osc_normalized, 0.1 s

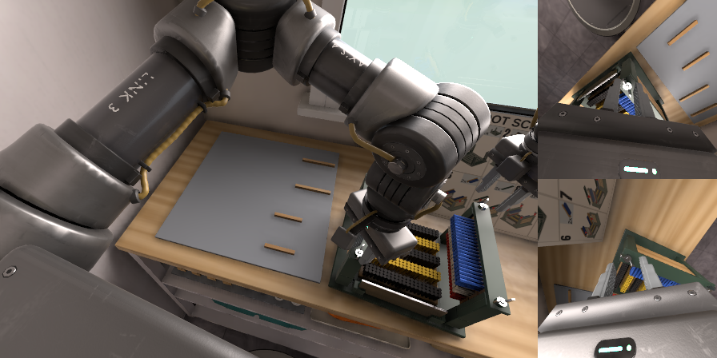R 597 -282 205, 0 0 -100, -80 -60 0, 42. L 384 -49 181, 0 0 -100, 74 67 0, 23. Base. Camera 122 30 631, 61 25 -76, 38 -93 0

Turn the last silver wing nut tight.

[0.000, 0.000, 0.000, 0.000, 0.000, 0.000, 0.24, 0.000, 0.000, 0.000, 0.001, 0.001, -0.146, 0.65, 0.000, 0.000, 0.000]
